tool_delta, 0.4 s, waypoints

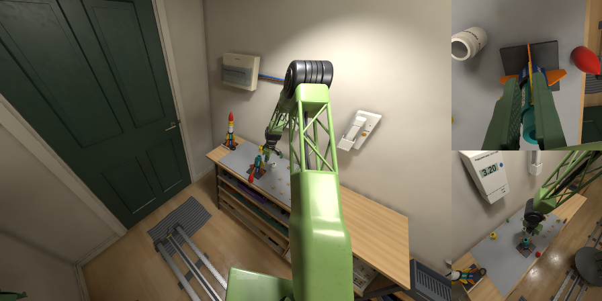R 300 760 813, 0 100 0, -59 0 -81, 14. Base. Camera 931, 0 63 78, 100 0 0

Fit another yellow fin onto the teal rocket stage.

R586498502500501444505 B500500500
